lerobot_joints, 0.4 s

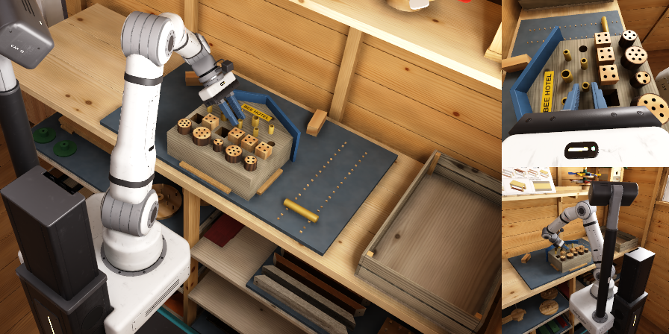R joints -21 17 114 -44 74 132, 490 4 1006, 0 -71 -71, -100 -1 1, 22. Torso joints 441. Base. Camera -523 -658 2049, 60 36 -71, 58 -81 9
{"j1.pos": -20.7, "j2.pos": 17.5, "j3.pos": 114.0, "j4.pos": -43.7, "j5.pos": 73.6, "j6.pos": 132.3, "grip.pos": 20, "t1.pos": 440.8, "forward.pos": 0.0, "left.pos": 0.0, "turn_left.pos": 0.0}

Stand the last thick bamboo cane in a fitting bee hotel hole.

{"j1.pos": -14.4, "j2.pos": 9.9, "j3.pos": 114.1, "j4.pos": -38.1, "j5.pos": 70.9, "j6.pos": 121.3, "grip.pos": 33, "t1.pos": 440.8, "forward.pos": -0.2, "left.pos": 0.0, "turn_left.pos": 0.0}
